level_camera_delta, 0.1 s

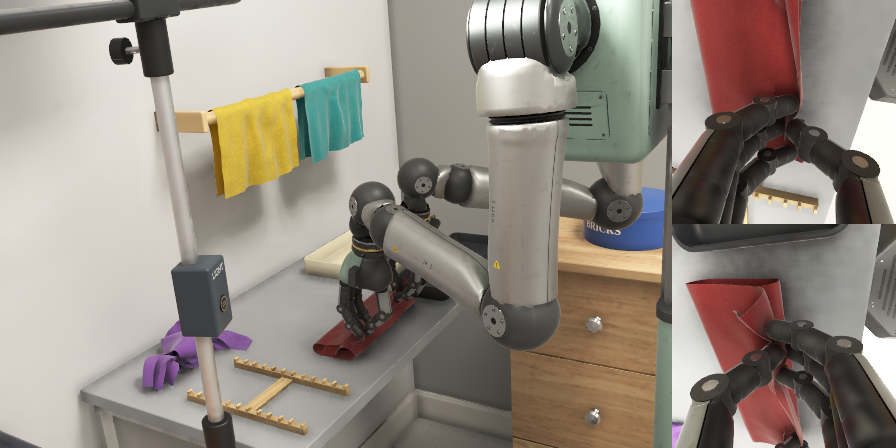R 80 580 1337, -16 98 9, 82 19 -55, 0, tips 0 -9 145, 23 -4 143, 0 7 148, -23 -3 145. L -6 582 1205, -14 98 10, 83 17 -53, 0, tips 0 11 145, 23 2 145, 0 -6 148, -23 6 142. Base. Camera 1393, -3 31 95, 100 9 0

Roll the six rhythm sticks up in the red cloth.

R502502499500501500500t500515493i500500499m500486494r500494497 L501502499500500500500t500485492i500505497m500513495r500500500 B500500500
